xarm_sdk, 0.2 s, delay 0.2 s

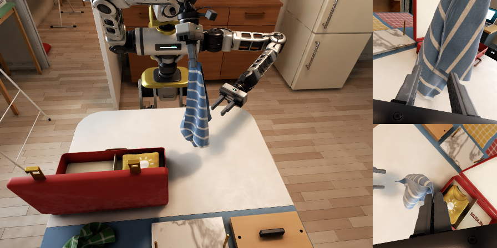R 455 65 430, 51 10 -86, 76 -52 39, 2. L 424 180 204, 62 -74 -25, -77 -64 0, 39. Base. Camera 1170 -54 841, -72 10 -68, 11 99 3
right.set_servo_cartesian([454.9, 64.6, 430.2, 155.4, -19.7, 64.5])
right.set_gripper_position(14)
left.set_servo_cartesian([424.1, 180.3, 203.8, 179.8, -75.3, -50.0])
left.set_gripper_position(301)
base.move(0.0, 0.0, 0.0)

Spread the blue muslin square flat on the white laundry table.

right.set_servo_cartesian([454.9, 64.6, 430.3, 155.4, -19.7, 64.5])
right.set_gripper_position(1)
left.set_servo_cartesian([426.8, 177.1, 201.6, 179.9, -75.3, -50.2])
base.move(-0.1, 0.0, 0.0)
